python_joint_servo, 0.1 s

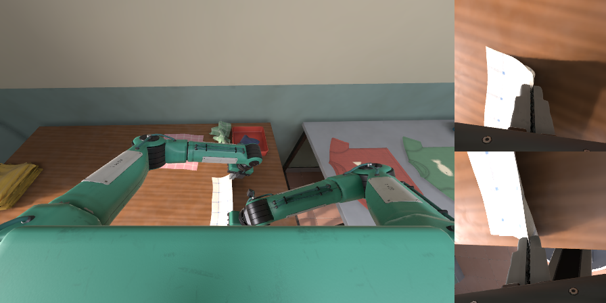R joints 50 34 -109 129 32 -63 106, 251 -24 841, 0 37 -93, 1 -93 -37, 2. L joints 61 4 -99 83 61 -99 -94, 471 -24 838, -1 37 -93, 1 -93 -37, 2. Torso joints 758. Base. Head 0 54. Camera 128 -1 1539, 58 0 -81, 0 -100 0
right.servo_j([0.870, 0.593, -1.895, 2.260, 0.557, -1.093, 1.846])
right.gripper.move(0.002)
left.servo_j([1.071, 0.065, -1.723, 1.455, 1.057, -1.730, -1.643])
left.gripper.move(0.002)
torso.move(0.758)
base.move(0.000, 0.000, 0.000)
head.move(0.001, 0.949)

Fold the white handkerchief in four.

right.servo_j([0.846, 0.694, -1.916, 2.248, 0.509, -0.940, 1.792])
left.servo_j([1.055, -0.026, -1.752, 1.337, 1.048, -1.753, -1.650])
left.gripper.move(0.000)
